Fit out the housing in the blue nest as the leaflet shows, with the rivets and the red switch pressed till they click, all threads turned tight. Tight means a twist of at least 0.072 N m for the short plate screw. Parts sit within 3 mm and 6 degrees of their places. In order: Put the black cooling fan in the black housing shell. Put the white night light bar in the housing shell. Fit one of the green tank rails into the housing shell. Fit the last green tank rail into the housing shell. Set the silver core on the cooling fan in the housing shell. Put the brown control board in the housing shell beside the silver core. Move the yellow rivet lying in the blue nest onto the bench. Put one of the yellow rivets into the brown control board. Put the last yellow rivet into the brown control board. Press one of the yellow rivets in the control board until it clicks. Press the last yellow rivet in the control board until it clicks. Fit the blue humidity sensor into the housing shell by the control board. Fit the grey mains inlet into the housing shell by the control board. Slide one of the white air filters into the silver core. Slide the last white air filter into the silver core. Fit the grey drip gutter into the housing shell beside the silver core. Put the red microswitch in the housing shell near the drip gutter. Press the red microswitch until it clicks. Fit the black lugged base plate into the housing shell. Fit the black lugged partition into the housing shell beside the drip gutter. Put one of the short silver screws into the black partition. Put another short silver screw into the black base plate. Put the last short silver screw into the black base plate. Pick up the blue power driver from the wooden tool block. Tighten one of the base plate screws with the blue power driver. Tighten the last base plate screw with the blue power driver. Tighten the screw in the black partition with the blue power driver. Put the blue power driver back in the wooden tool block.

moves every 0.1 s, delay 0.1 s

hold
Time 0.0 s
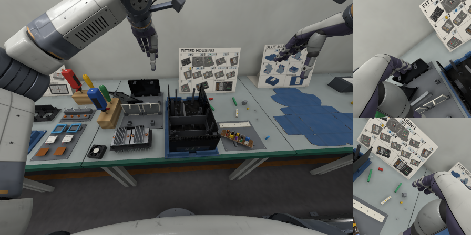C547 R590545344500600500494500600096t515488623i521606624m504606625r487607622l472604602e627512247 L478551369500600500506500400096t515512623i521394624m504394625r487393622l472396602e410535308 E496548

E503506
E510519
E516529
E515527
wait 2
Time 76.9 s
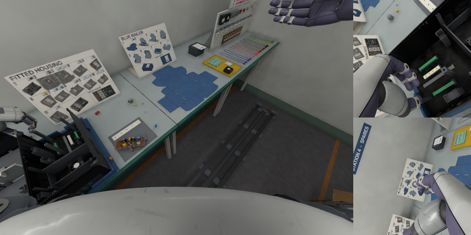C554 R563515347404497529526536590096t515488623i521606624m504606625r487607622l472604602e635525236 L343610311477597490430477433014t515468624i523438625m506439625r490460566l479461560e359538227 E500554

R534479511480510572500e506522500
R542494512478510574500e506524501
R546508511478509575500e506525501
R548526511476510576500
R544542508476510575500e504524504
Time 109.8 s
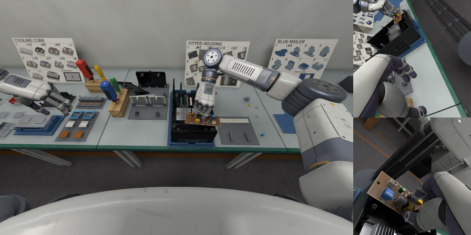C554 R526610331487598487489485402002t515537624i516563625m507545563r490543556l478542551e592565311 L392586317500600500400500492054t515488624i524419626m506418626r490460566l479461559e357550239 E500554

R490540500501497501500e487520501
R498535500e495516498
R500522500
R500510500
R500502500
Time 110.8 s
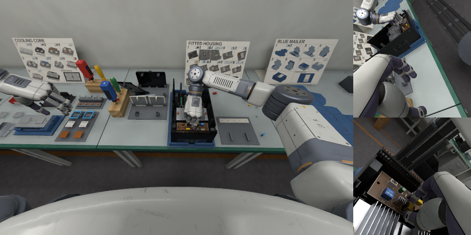C554 R519627330487598487496486401002t515537624i516563625m507545563r490543556l478542551e584573313 L392586317500600500400500492054t515488624i524419626m506418626r490460566l479461559e357550239 E500554

R500505499500500499500
R500504500
R499503500
hold
R500501499
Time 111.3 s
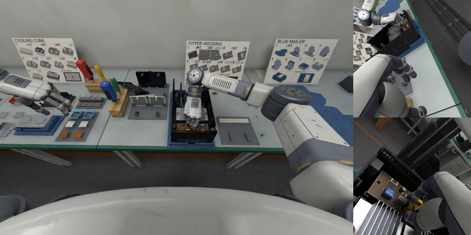C554 R518629330489598487496486401002t516537624i516563625m507545563r490543556l478542551e584574313 L392586316500600500400500492054t515488624i524419626m506418626r490460566l479461559e357550239 E500554

R501501500
R502501500
R501500501
R500500501
R499501501
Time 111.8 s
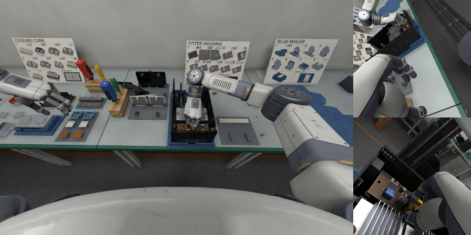C554 R519629330489598487496486401002t516537624i516563625m507545563r490543556l478542551e584574313 L392586317500600500400500492054t515488624i524419626m506418626r490460566l479461559e357550239 E500554

R499501500
R499501499
R500502499
hold
R501502500
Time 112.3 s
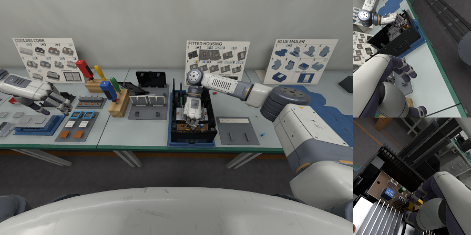C554 R518630330489598487496486401002t516537624i516563625m507545563r490543556l478542551e583574313 L392586317500600500400500492054t515488624i524419626m506418626r490460566l479461559e357550239 E500554

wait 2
Rt502508497i501492498
Rt500503499i500497499
Rt500499500i500501500
Rt500497500i500503500
Rt500496500i500505500
hold
Rt500496500
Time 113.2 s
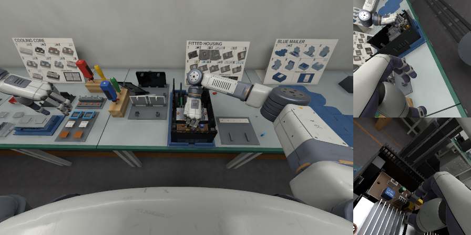C554 R519630330489598487496486401005t515535624i515564624m507545563r490543556l478542551e584574313 L392586317500600500400500492054t515488624i524419626m506418626r490460566l479461559e357550239 E500554

Ri500506501
R500500500t500495501
R500495500t500494501i500507501
R500489500i500508501
R500482500t500494501i500507501
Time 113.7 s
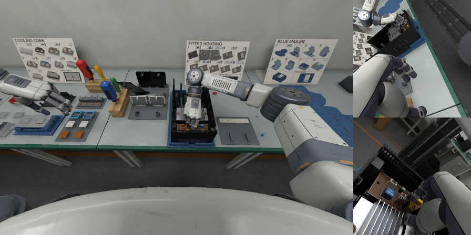C554 R519629330489598487496486401009t515532624i516568625m507545563r490543556l478542551e584574313 L392586316500600500400500492054t515488624i524419626m506418626r490460566l479461559e357550239 E500554

R500475499t500498501
R500468500t500498500i500497500m500499503r500499502l500499501e503483503
R500465500i500494500m500500506r500497504l501498505
R500470500i499494500m500499507r500499505l500499504
R500477500m499500506r500499503l501498504e502484502
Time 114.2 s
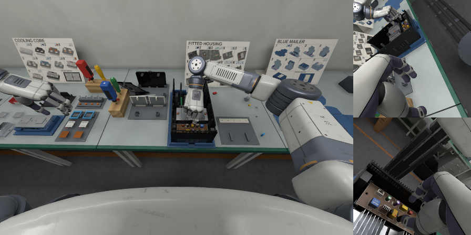C554 R519615330488598487496487401014t515528624i516568626m507544567r490541559l478540554e585568314 L392586317500600500400500492054t515488624i524419626m506418626r490460566l479461559e357550239 E500554

R500488500m499500502r500500502l501499504
Rm500500502r500500502l501500504
R500500500m500500502r500500502
Rr500500502l500500502
Rm500500502r500500502
Rr500500502 B500496500
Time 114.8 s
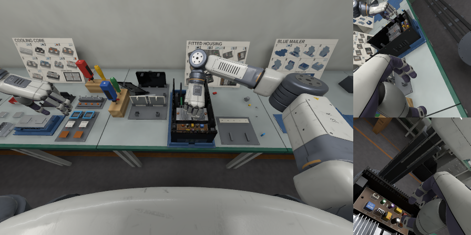C554 R519610330489598487496486401013t515527624i515566626m506543573r490541563l479539559e586564314 L392586316500600500400500492054t515488624i524419626m506418626r490460566l479461559e357550239 E500554

B500485499
Rr500499501 B500469498
Rr500499501 B499454498
B499444498
B500441498
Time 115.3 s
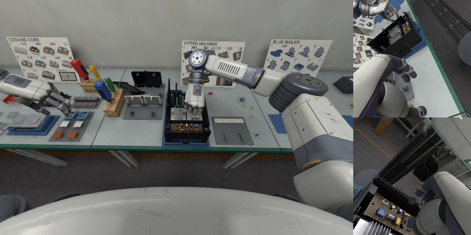C554 R519610330489599487496486401013t515527624i515566626m507543574r490540566l479539560e587564314 L392586317501600500400501492054t515488624i524419626m506418626r490460566l479461559e359550239 E500554

B500444497
B499453498
B499466499
B500483499
hold
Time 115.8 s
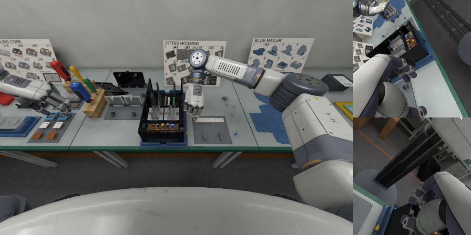C554 R518610330488598487496486401013t515527624i515566626m507543574r490540566l479539560e585564314 L391586316499600500400500492054t515488624i524419626m506418626r490460566l479461559e356550239 E500554

hold
hold
hold
hold
hold
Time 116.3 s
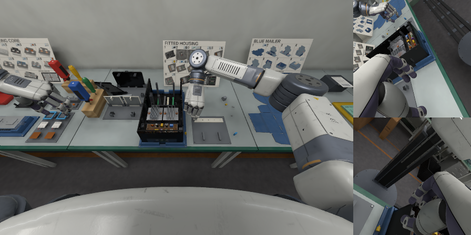C554 R519610330489598487496486401013t515527624i515566626m507543574r490540566l479539560e586564314 L392586317500600500400500492054t515488624i524419626m506418626r490460566l479461559e358550239 E500554

hold
hold
hold
hold
R500507500501500504500t500498500i500501500
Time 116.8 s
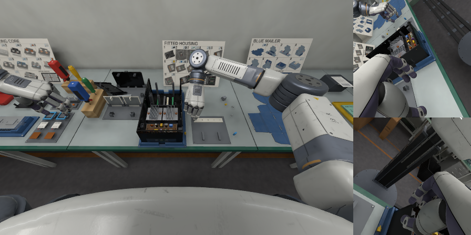C554 R519610330489598487496486401013t515527624i515566626m507543574r490540566l479539560e586564314 L392586317500600500400500492054t515488624i524419626m506418626r490460566l479461559e357550239 E500554

R499515500502500508500
R499524499503500512500t500499500i500501500
R499528499504500515500
R499532499504500517500
R499534499504500518500e517522485
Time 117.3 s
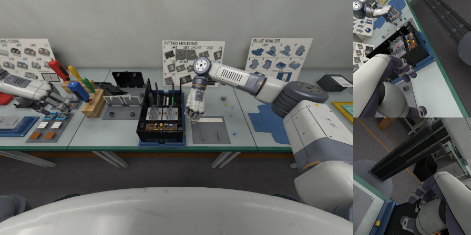C554 R518618330474596491498490401015t515526624i515567626m506543574r490540566l479539560e590570311 L392586317500600500400500492054t515488624i524419626m506418626r490460566l479461559e357550239 E500554

R499535499504501518500
R499535499505501517500
R498533498505500517500
R498531498504500516500
R499525499503500513500
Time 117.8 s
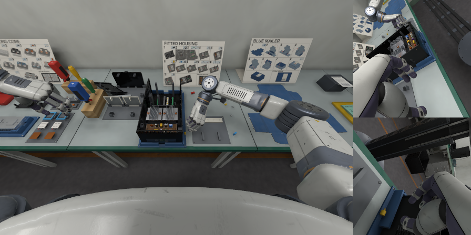C554 R516635330447585498499497400015t515526624i515567626m506543574r490540566l479539560e597582303 L392586317500600500400500492054t515488624i524419626m506418626r490460566l479461559e357550239 E500554

R499518500503501509500
R499509500
hold
R500500500
hold
hold
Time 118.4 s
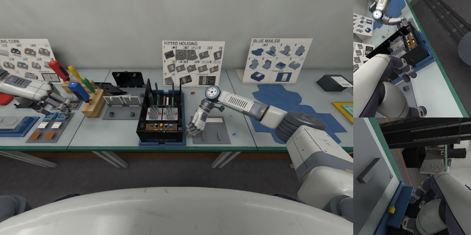C554 R515643329436577501499500400015t515526624i515567626m506543574r490540566l479539560e599588299 L392586317500600500400500492054t515488624i524419626m506418626r490460566l479461559e357550239 E500554

hold
hold
R499500500
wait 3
R496508500500499501500e495501503
R492516500
R492519500
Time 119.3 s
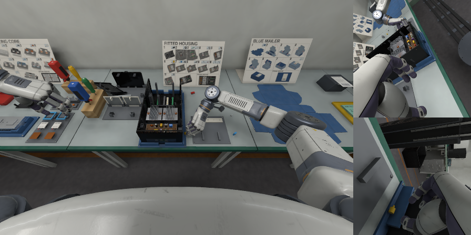C554 R514644330436577501499500400015t515526624i515567626m506543574r490540566l479539560e598588299 L392586317500600500400500492054t515488624i524419626m506418626r490460566l479461559e357550239 E500554

R495517500499500500500
R498515500
R499513500
R499509500
Ri500501500
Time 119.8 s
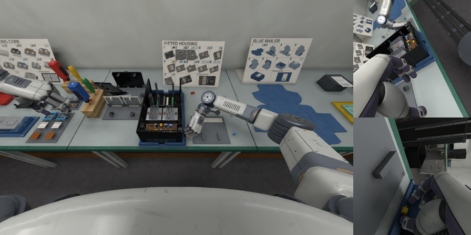C554 R512652330435576500500499400014t516526624i515567626m506543574r490540566l479539560e594592300 L391586317500600500400500492054t515488624i524419626m506418626r490460566l479461559e357550239 E500554

Rt499499500
hold
Rt500504500i500495500
hold
Ri500494500
Rt500505500i501494500
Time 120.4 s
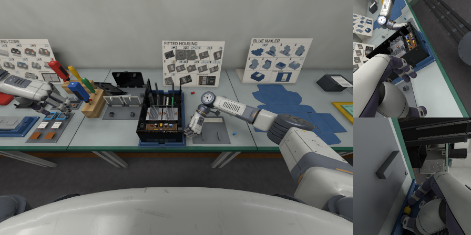C554 R512652330435576500499500400012t515527624i515564626m506543574r490540566l479539560e594592300 L391586317500600500400500492054t515488624i524419626m506418626r490460566l479461559e357550239 E500554

Rt500505500i501494500
Rt500506500i501493500
Rt500507499i501493499
Rt500508499
Rt500507498i501494498l500500499
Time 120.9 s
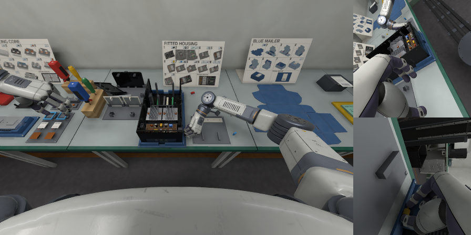C554 R512652330435576500499500400007t515529625i516558626m506543574r490540566l479539560e594592300 L391586317500600500400500492054t515488624i524419626m506418626r490460566l479461559e357550239 E500554

Rt500508498i501493498m500500497r500500497l500500498
Rl501500497
Rm500500497r500500497
R498499499m500500497r500500497l501501498
R498496499
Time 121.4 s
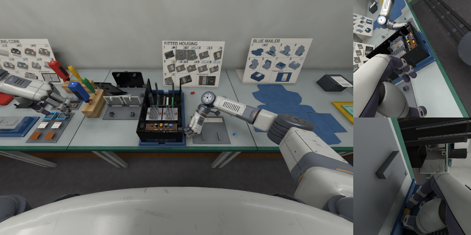C554 R512652330435576500499500400006t515530625i516557626m507543571r490540563l479539557e594592300 L391586317500600500400500492054t515488624i524419626m506418626r490460566l479461559e357550239 E500554

R498490500
R499486500t500507498m500501498r500501499l500501498
R499486500t499506498
Ri501495498r500501499
R499497500
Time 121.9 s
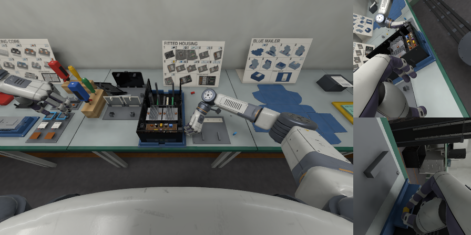C554 R512647330435576500499500400002t516532624i516555626m507544567r490541560l479541554e595591300 L391586317500600500400500492054t515488624i524419626m506418626r490460566l479461559e357550239 E500554

hold
hold
R500488500
R500475501500501500500e508487503
R502466504501505500500
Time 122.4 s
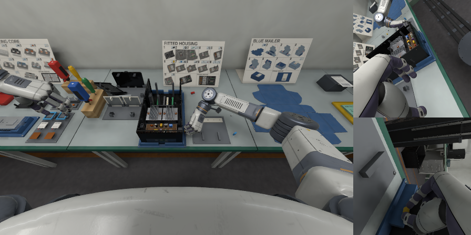C554 R512644329435576500499499400002t516533624i516555625m507544567r490541560l479541554e596590300 L392586316500600500400500492054t515488624i524419626m506418626r490460566l479461559e357550239 E500554

R505466506500511500500
R508475510500516500500
R509486512500519501500
R508495513500519501500
R508498513500520501500e517497487
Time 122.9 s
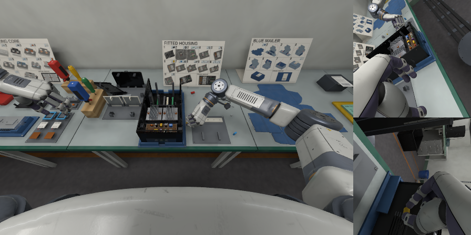C554 R515632334437576515477500403002t515533624i516555625m507544567r490541560l479541554e604584297 L392586317500600500400500492054t515488624i524419626m506418626r490460566l479461559e357550239 E500554

R508500513500520500500e516495488
R509500513500520500500
R508500513500520500500
R508500514500520501500
R507500514500520501500
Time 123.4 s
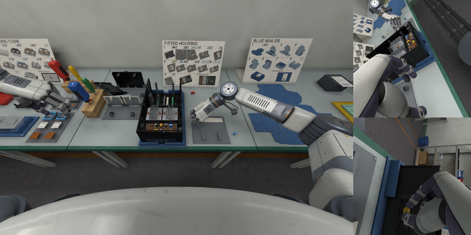C554 R519632341445576533448500414002t515533624i516555625m507544567r490541560l479541554e612583291 L392586317500600500400500492054t515488624i524419626m506418626r490460566l479461559e357550239 E500554

R508500514500520500500
R507500513500520500500
R508500513500520500500
R507500513500520500500e509493493
R507500514501520500500e508491495
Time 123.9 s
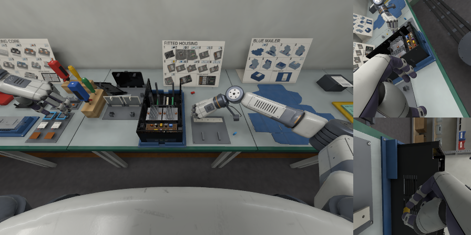C554 R523632349461576551420499440002t515533624i516555625m507544567r490541560l479541554e617582286 L392586317500600500400500492054t515488624i524419626m506418626r490460566l479461559e357550239 E500554

R506500515501520500500
R507500514500520500500
R507500514500520500500
R507499514500520500500
R506500514500520500500t502505499
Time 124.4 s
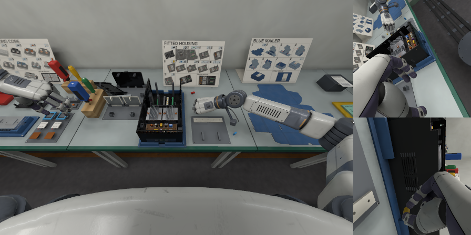C554 R527632356479576561405500467002t515533624i516555625m507544567r490541560l479541554e620578285 L392586317500600500400500492054t515488624i524419626m506418626r490460566l479461559e357550239 E500554

R507500514500520500500
R506500514500520500500
R507500515500521500500
R506499516500521500500
R507500516500521500500
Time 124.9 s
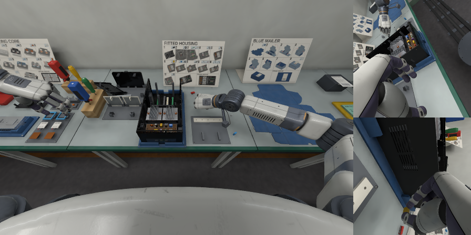C554 R532632364503577564400500505003t516532624i516555625m507544567r490541560l479541554e619579285 L392586317500600500400500492054t515488624i524419626m506418626r490460566l479461559e357550239 E500554

R507500516501520500500
R507500516501520500500
R507500516500520500500
R507500516500521500500
R507502516500521500500
